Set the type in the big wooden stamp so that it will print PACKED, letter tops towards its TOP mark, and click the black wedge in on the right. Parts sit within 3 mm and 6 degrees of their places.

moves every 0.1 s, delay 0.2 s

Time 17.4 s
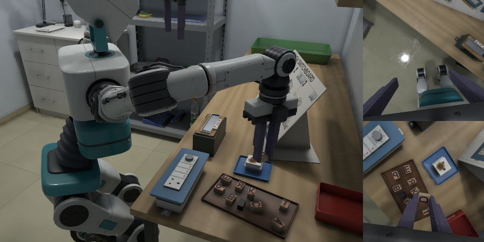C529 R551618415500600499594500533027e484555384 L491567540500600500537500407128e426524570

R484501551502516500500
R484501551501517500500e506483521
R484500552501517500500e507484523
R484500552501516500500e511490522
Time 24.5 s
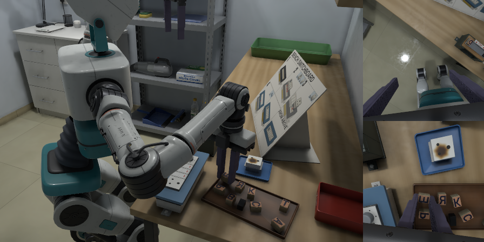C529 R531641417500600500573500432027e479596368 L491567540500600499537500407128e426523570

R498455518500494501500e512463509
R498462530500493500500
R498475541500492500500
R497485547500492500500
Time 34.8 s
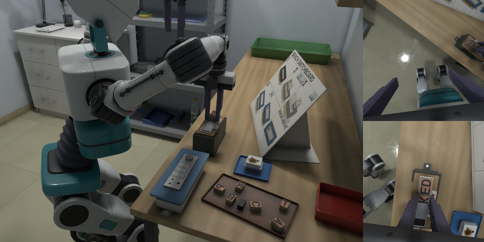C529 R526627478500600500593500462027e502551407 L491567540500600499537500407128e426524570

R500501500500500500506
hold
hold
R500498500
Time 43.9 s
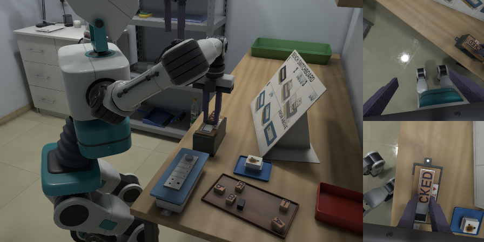C529 R524628474500600500593500462027e500551403 L491567540500600499537500407128e426523570

R500498500
R500488499
R502479495500501500500
R508482478500503500500
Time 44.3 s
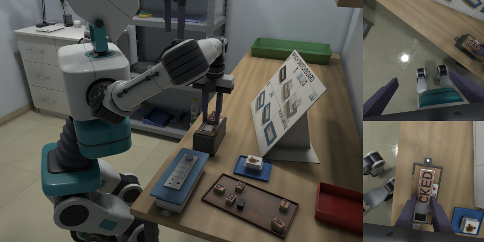C529 R524627474500600500593500462033e499550403 L491567540500600499537500407128e426523570

R514490461499505500503e490515471
R516496452500507500500
R517499450500508500500
R517500450499509500500
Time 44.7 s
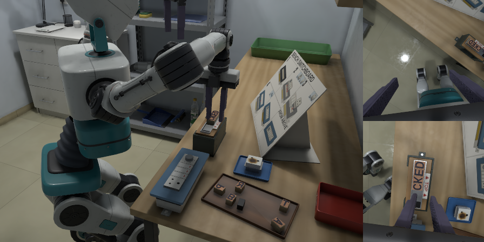C529 R528620462500600500590500457034e494556392 L491567540500600499537499407128e426524570

R518501450499509500500
R518500450499509500500e489524478
R517500449499510500500e491524482
R517500450499510500500e492522485
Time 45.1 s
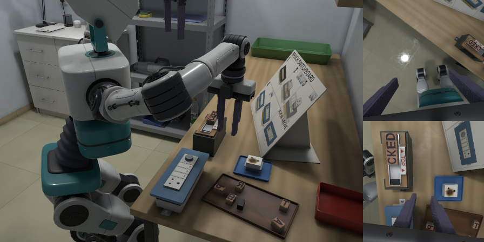C529 R536620439500600501584500445036e488566380 L491567540500600499537499407128e426524570

R518500450498509500500
R518501449498509500500
R518500449499510500500
R518500449499510500500
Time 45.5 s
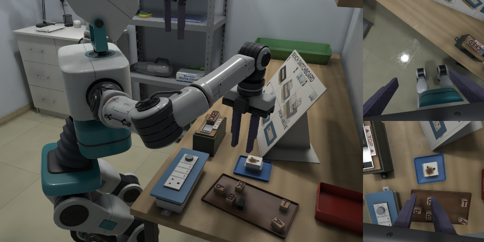C529 R543620417500600501575501434036e485575374 L491567540500600499537499407128e426523570

R518500450498509500500
R518502450498509499500
R518506450499510499500
R516517455499509500500
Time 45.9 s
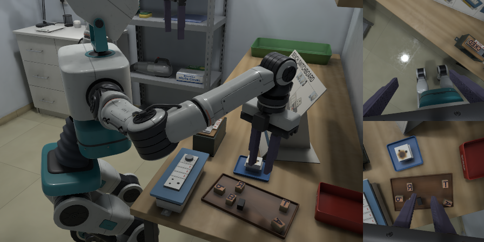C529 R551620395499600501565501424036e483578373 L491567540500600499537499407128e426523570

R513527463498508500500
R508530477498506499500e501514497
R504526489499503499500e499516496
R502517496
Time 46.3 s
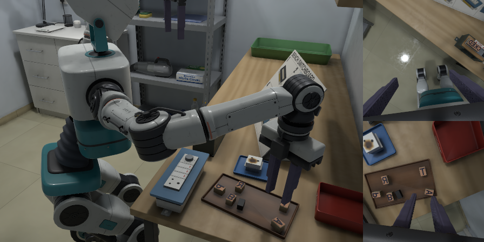C529 R556629377499600501554501416036e484581372 L491567540500600499537499407128e426524570

R502509499
hold
hold
hold
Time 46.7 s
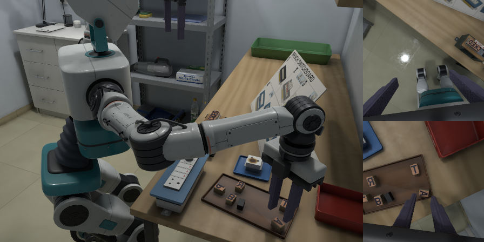C529 R557636376500600500553500415036e484583372 L491567540500600499537500407128e426523570

R500509500
R500518500
R500519500
R500515500
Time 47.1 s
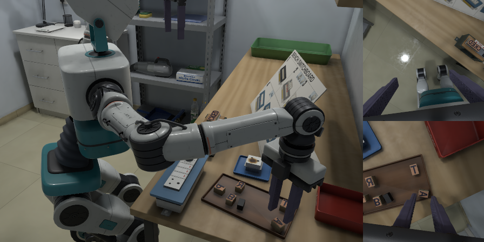C529 R557638376500600500553500415036e483585371 L491567540500600499537500407128e426523570

R499513501
R500511501
R500506500
hold
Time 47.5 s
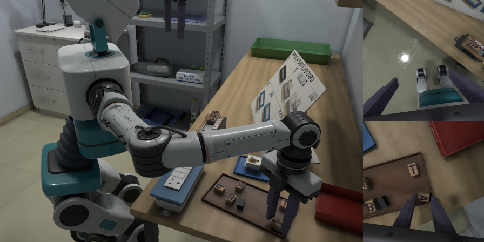C529 R557645376500600500553500415036e483587371 L491567540500600499537500407128e426523570

R500500500
R500500500500500500483
hold
hold
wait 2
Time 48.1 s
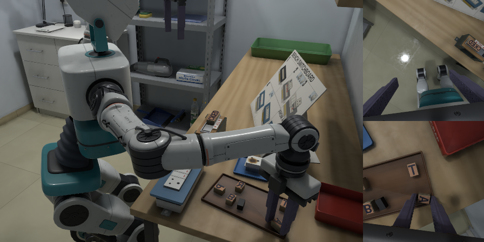C529 R557646376500600500553500415036e483588370 L491567540500600499537500407128e426523570

hold
R500498500
R500489500
R500476500
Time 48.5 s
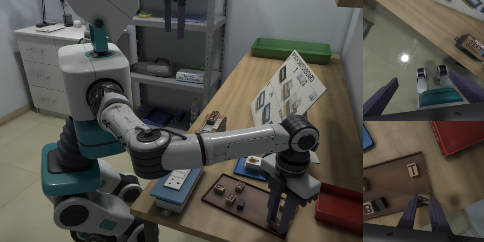C529 R557646376500600500553500415027e483587370 L491567540500600499537500407128e426523570

R500462503500498500500
R498454507500496500500
R493455517500493500490
R489461528500492500500
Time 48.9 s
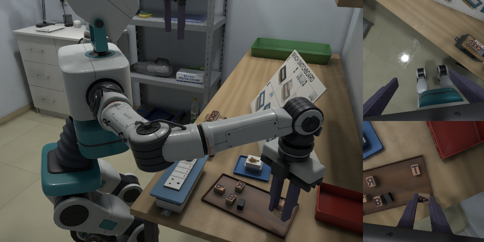C529 R557631377500600500555500417027e484581372 L491567540500600499537500407128e426523570

R485473538500491501500
R482485544500491501500e501497501
R481494547500491501500
R481499548501491501500
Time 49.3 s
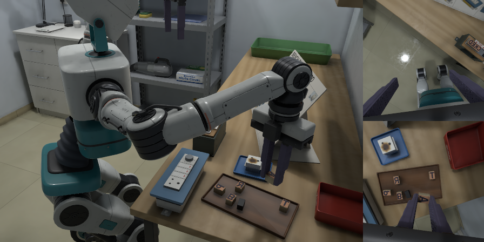C529 R551618393501600499566499425027e483577373 L491567540500600499537500407128e426523570

R481500549501490500500
R481501550501490500500
R481501550502491501500
R481501550502491501500e507485510
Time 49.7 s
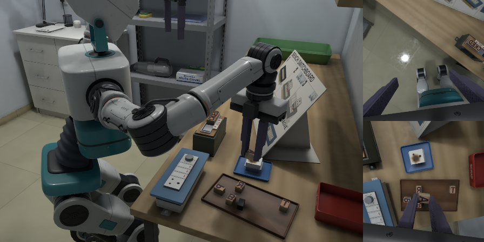C529 R542617414501600498577498436027e484574374 L491567540500600500537500407128e426523570

R481501550501491501500e509484512
R481501550501491500500
R481501550502490500500
R481501550502490501500
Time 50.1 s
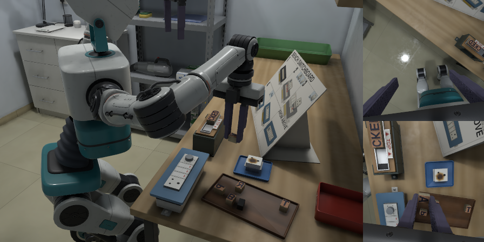C529 R534617436501600498585499447027e488565380 L491567540500600500537500407128e426523570

R481501550501491501500
R481501549501492500500
R483503544502495500500e511483526
R486506537502497501500e511489523
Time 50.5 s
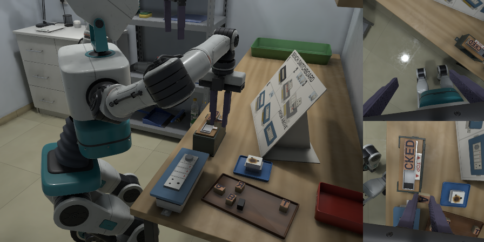C529 R526618458501600498591499459027e492554391 L491567540500600500537500407128e426523570

R492513523e509496514
R497518510e506502505
R500514503501500500500e504504500
R501508501
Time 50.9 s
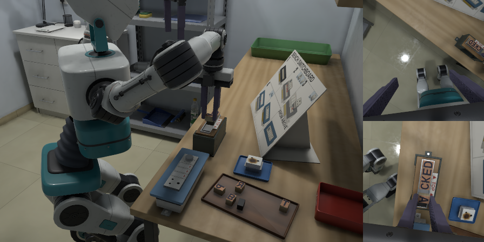C529 R522623468500600500592500462027e496551398 L491567540500600500537500407128e426523570

R500504500
hold
hold
hold
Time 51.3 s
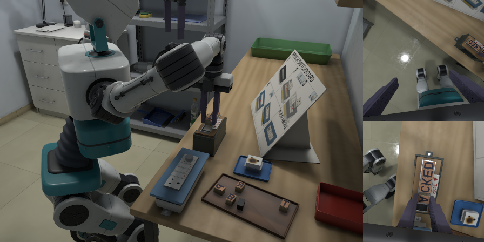C529 R522625468500600500592500462027e497552398 L491567540500600499537500407128e426523570

R501501501
R501502501
R500503500
R500504500
R501504501
R501504502
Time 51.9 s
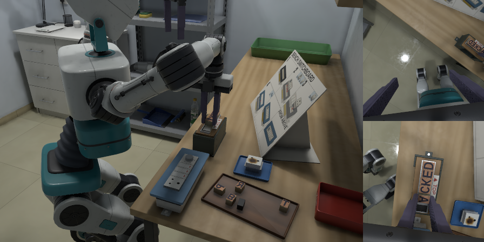C529 R522626469500600500592500462027e497552398 L491567540500600499537500407128e426523570

R500503501
R500502500500500500510
R500501500500500500506
hold
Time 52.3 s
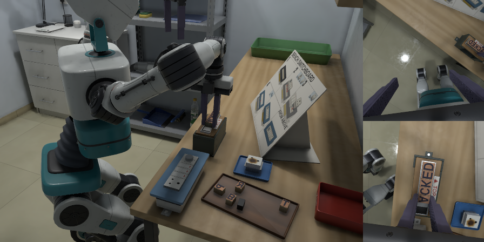C529 R522627469500600500592500462027e498552399 L491567540500600499537500407128e426523570

hold
hold
hold
R500498500
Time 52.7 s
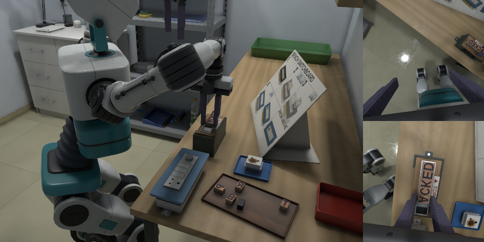C529 R522628469500600500592500462033e498552399 L491567540500600499537500407128e426523570

R500488498
R500478495500504500500
R501482484500517500500
R502491472500530500503
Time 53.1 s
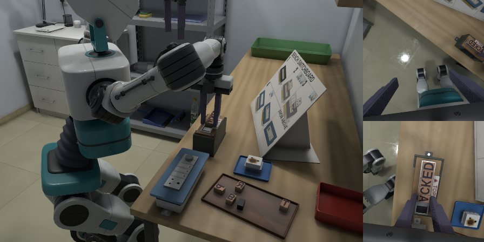C529 R522624469500600500592500461033e496551398 L491567540500600499537500407128e426523570

R503497470500536500500e486509477
R502499474500537500500e488509481
R501500476499538500500e488508484
R501500476499538500500
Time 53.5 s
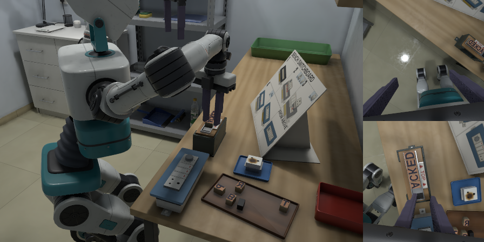C529 R523620458500600501565501424033e490554389 L491567540500600499537499407128e426523570

R502500476499537500500
R502500475499537500500
R502500476500538500500
R502500476500538500500e491513486
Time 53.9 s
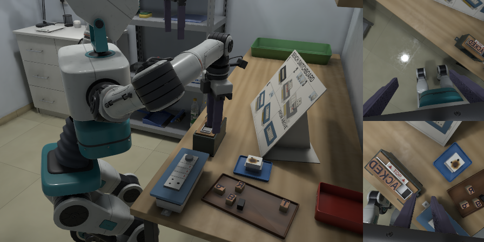C529 R524620447500600500513500401036e484558382 L491567540500600499537499407128e426524570

R502500476499537500500e492514487
R502500476499537501500
R502500476499538500500
R501500476499538500500
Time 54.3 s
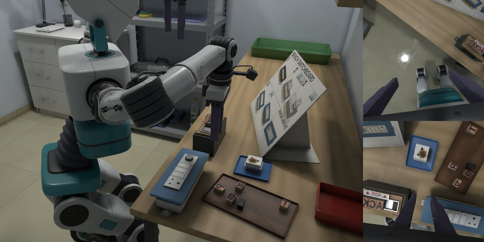C529 R524620436500600501456501410036e480564375 L491567540500600499537499407128e426524570

R501500476499538500500
R502501476499538500500e490509492
R502503476499537500500e481492495
R501504476500537500500e475480498
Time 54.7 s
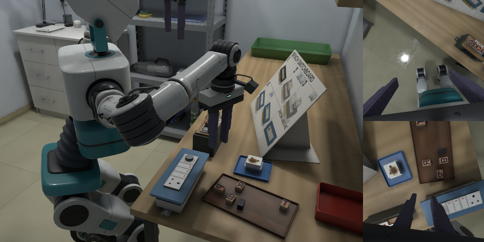C529 R525620425500600500414501450036e475571371 L491567540500600499537499407128e426524570

R501507477500538500500e478485498
R502511478499538501500e484493498
R502516481499537501500
R501519485499536500500
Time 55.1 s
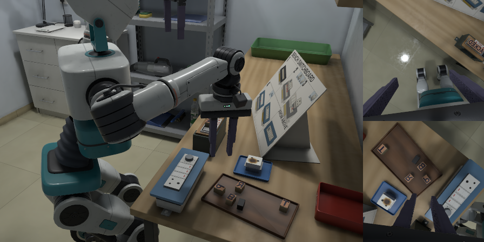C529 R526623415500600501400500506036e466565370 L491567540500600499537499407128e426524570

R500522490499532499500
R500523494500526500500
R500517497500516500500
R500510499500507500500
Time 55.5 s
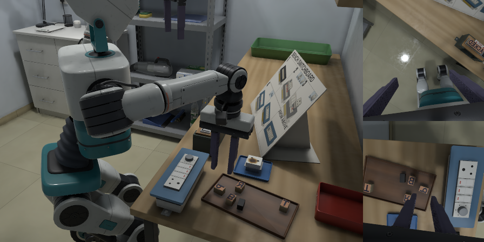C529 R526632409500600500416500555036e462563370 L491567540500600499537499407128e426524570

R500504500
hold
hold
hold
